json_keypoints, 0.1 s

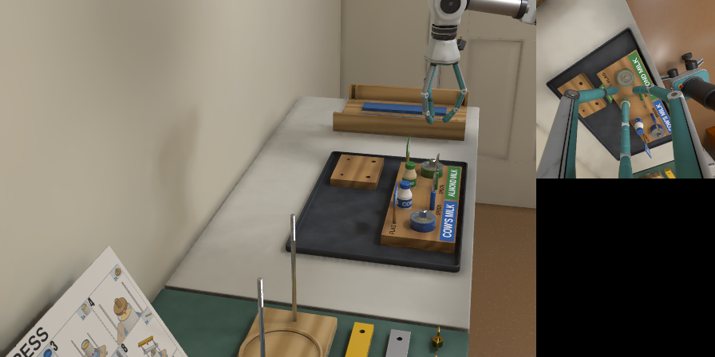R 449 -424 193, 1 1 -100, -57 82 0, 31, tips 0 -22 199, 19 11 200, -19 10 200. Base. Camera 229 1260 836, 34 -83 -44, -93 -36 -3
{"arm": {"points": [447.2, -424.7, 313.2, 463.5, -444.3, 193.2, 434.4, -403.0, 193.1], "thumb": [0.0, -21.8, 199.1], "index": [18.6, 11.0, 199.7], "middle": [-19.0, 10.4, 199.9]}, "base": [0.0, 0.0, 0.000]}

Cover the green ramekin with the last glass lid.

{"arm": {"points": [447.3, -424.5, 322.2, 463.1, -444.3, 202.3, 434.1, -403.0, 202.2], "thumb": [0.0, -22.1, 199.0], "index": [18.3, 11.0, 199.7], "middle": [-18.9, 10.3, 199.9]}, "base": [0.0, -0.1, 0.000]}
